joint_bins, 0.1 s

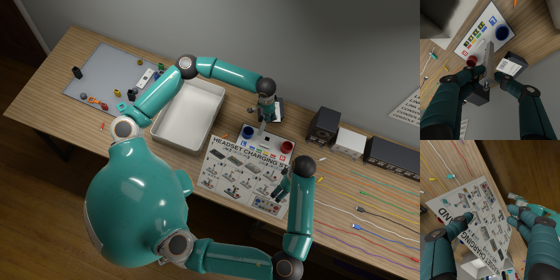R joints 117 69 -77 96 -69 100 40, 476 -212 327, -2 -2 -100, -97 -25 2, 60, tips 0 -39 146, 12 38 147, -12 38 146. L joints 119 48 -86 75 -79 81 135, 607 102 289, 23 -4 -97, 11 99 -1, 13, tips 0 15 145, 12 -16 146, -12 -15 146. Torso joints 454. Base. Camera 19 -350 1492, 24 34 -91, 88 -47 6

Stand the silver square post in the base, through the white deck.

128 128 128 128 128 128 128 121 128 128 128 128 128 128 128 128 128 125 115 128 103 127 127 116 0 128 128 128 128 128 128 128 128 128 128 128 128 128
